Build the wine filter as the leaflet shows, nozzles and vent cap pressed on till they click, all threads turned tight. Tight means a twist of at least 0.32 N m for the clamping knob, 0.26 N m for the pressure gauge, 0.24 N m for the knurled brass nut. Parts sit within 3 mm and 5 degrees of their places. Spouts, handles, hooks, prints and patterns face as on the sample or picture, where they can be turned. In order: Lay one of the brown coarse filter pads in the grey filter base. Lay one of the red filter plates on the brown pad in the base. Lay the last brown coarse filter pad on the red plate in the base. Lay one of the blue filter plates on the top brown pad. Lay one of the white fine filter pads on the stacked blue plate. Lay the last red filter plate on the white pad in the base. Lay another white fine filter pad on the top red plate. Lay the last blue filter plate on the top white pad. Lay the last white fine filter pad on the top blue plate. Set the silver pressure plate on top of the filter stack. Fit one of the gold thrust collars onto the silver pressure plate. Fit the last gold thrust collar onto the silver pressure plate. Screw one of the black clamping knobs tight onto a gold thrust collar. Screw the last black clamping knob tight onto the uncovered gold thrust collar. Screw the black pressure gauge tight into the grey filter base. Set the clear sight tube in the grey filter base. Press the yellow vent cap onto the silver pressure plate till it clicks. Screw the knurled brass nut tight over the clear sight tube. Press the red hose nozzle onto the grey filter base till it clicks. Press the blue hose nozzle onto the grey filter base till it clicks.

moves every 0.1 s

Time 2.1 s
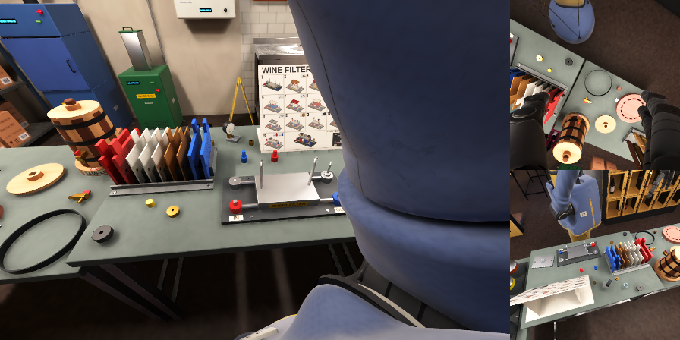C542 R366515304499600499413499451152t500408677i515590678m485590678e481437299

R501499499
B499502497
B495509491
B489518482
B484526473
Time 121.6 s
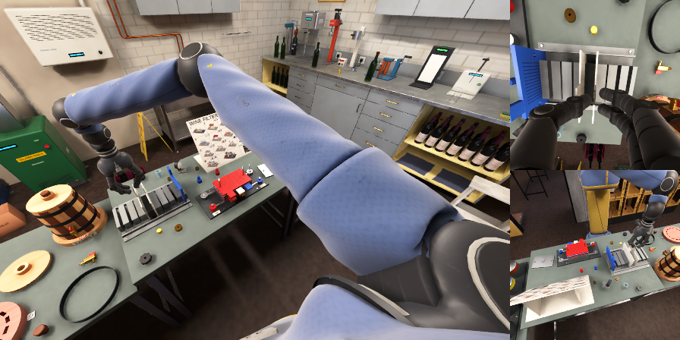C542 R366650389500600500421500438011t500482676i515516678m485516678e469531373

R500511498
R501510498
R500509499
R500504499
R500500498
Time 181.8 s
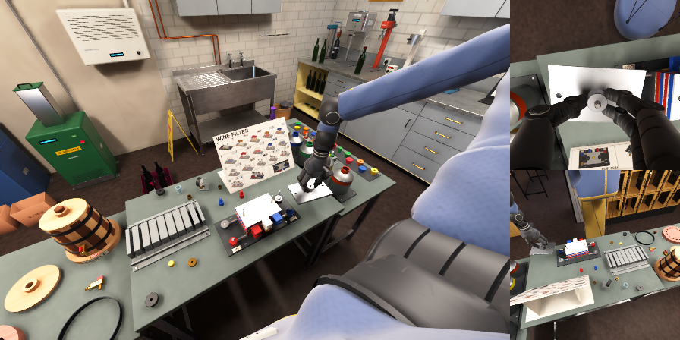C542 R562655395500600500405500469023t500478676i515524678m485522677e641507352

R462464483500496500500
R460467482499495500500
R458472482499495500500
R455478482500496501500
R452485480500496501500
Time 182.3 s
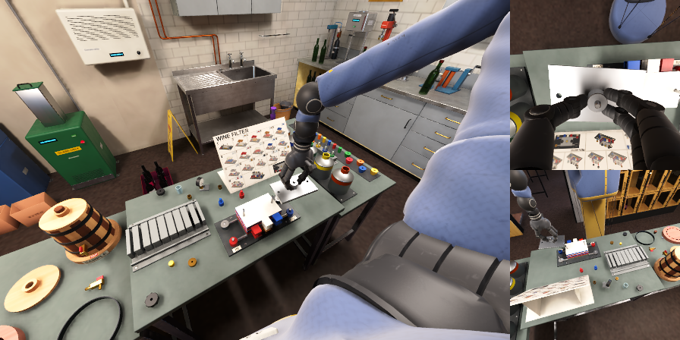C542 R539641386501600501408501461023t500478676i515524678m485522677e625492358

R451491480499495501500
R451495480499495501500i500475490
R451497480500496501500
R452498481500496501500
R455499482499496501500e461504519
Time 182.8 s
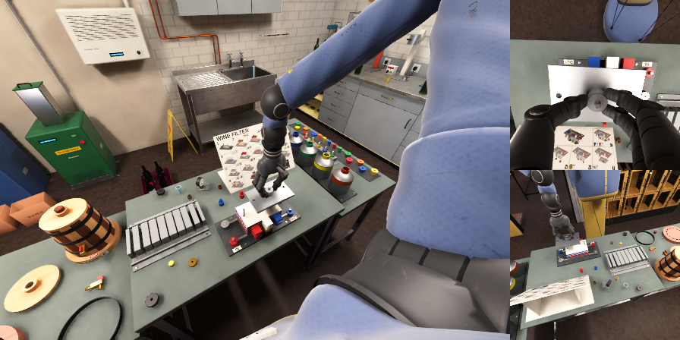C542 R512640375501600500412501453023t500478676i515524678m485522677e597483370

R467504486499497501500e479518519
R481508492e490518514
R493505497e498512507
hold
hold
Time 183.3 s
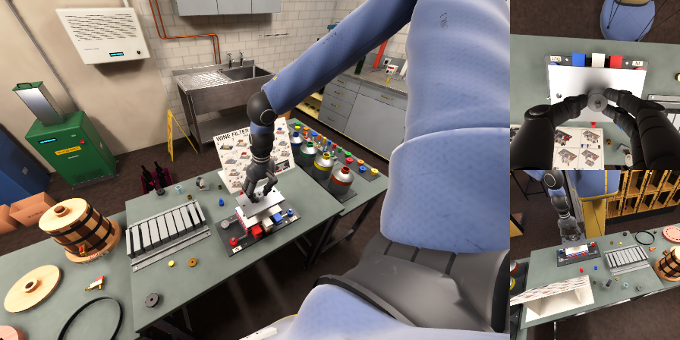C542 R505643372500600500413500451023t500478676i515524678m485522677e588487376

R499497498
hold
hold
hold
hold
hold
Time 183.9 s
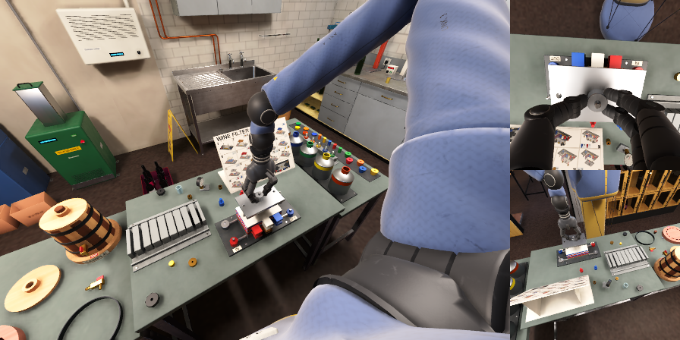C542 R505643373500600500413500451023t500478676i515524678m485522677e589488376

hold
R499503499500500502500
R499509500500499503500
R500508501
R499503501500500501500t500528487i500474489m500477491
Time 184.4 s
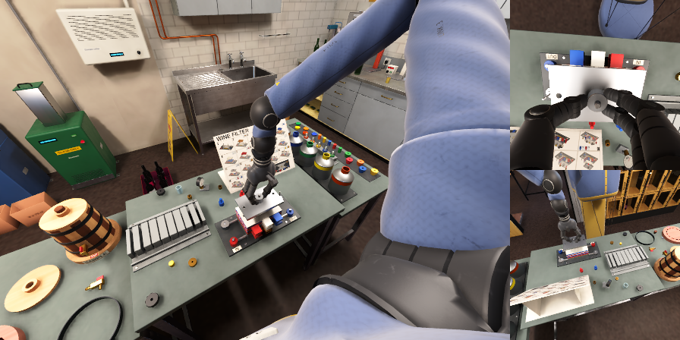C542 R504648373497600499413497451023t500478676i515524678m485522677e590491377

R499500500
R499500499
R500500499
R500501499
R500501499
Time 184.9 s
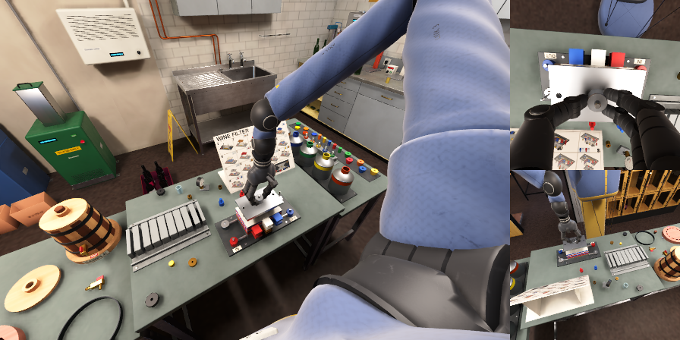C542 R505650374497600499413497451023t500478676i515524678m485522677e590492378

R499501498
hold
hold
hold
R500503498
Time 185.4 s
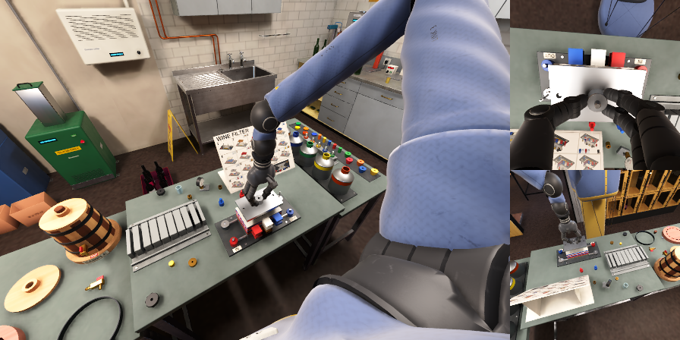C542 R504651374497600499413497451023t500478676i515524678m485522677e590493379

R500509499
R499511499
R499510499
R500507499
R500505498
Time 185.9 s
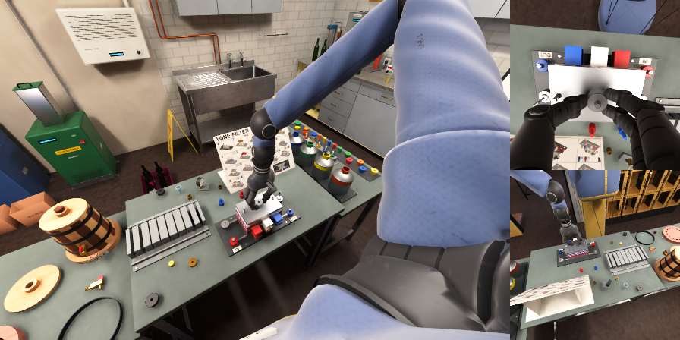C542 R505657374497600499413497451023t500478676i515524678m485522677e587497381

R500503498
R499501498
R499500499
R499500499
hold
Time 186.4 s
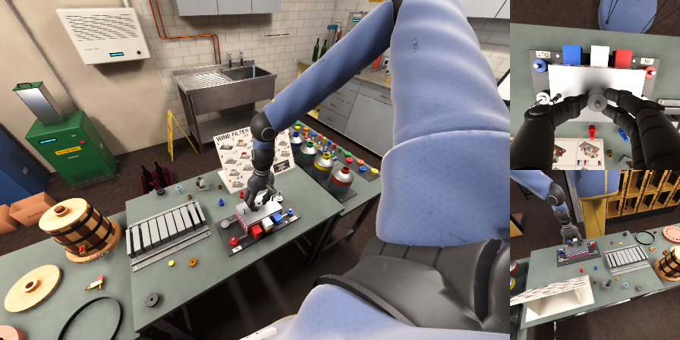C542 R504660374497600499413497451023t500478676i515524678m485522677e586499382

R500497498
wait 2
R499499499t500521491i500480492m500483493
Rt500507498i500493498m500494498
Rt500499500i500501500m500501500
Rt500498500i500502500m500502500
